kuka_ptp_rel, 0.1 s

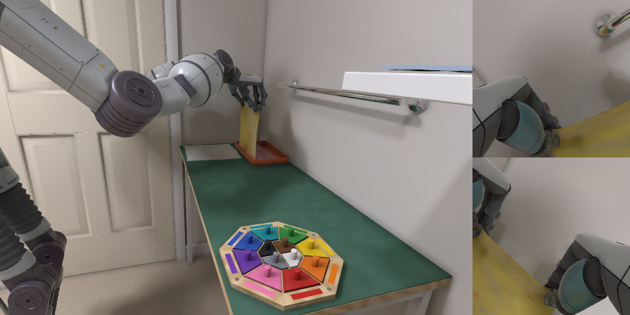R joints 54 9 -48 81 0 -57 43, 863 100 985, 40 8 -91, 90 16 40, 0, tips 20 50 153, 27 65 155, 6 62 154. L joints 40 16 -7 85 12 -54 8, 890 294 984, 40 0 -92, -92 -2 -40, 0, tips 22 -51 154, 33 -64 155, 7 -60 154. Torso joints 559. Base. Camera 355 -900 1128, 37 87 -31, 92 -38 3

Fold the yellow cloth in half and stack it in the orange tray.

R: PTP_REL {A1 -0.30, A2 -0.11, A3 -0.01, A4 -0.76, A5 -0.36, A6 0.88, A7 0.14}
R: GRIP(0.4)
L: PTP_REL {A1 -0.20, A2 -0.17, A3 -0.19, A4 -0.63, A5 -0.50, A6 0.99, A7 -0.09}
